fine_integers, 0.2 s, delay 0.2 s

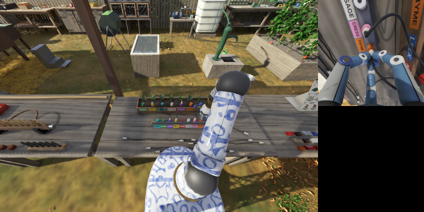R 488 -210 96, 1 -1 -100, 75 -66 1, 6, tips 0 -9 146, 11 6 146, -11 6 146. Base. Head 0 51. Camera 16 151 826, 63 0 -78, 0 -100 0
48766,-20954,9644,28534,12834,117,646,0,-893,14619,1052,595,14637,-1094,642,14613,0,0,0,-48,8927

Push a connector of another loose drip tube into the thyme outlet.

48738,-20896,8640,28548,12837,96,0,0,-299,14352,478,276,14323,-535,327,14299,-21,3,0,-37,8926
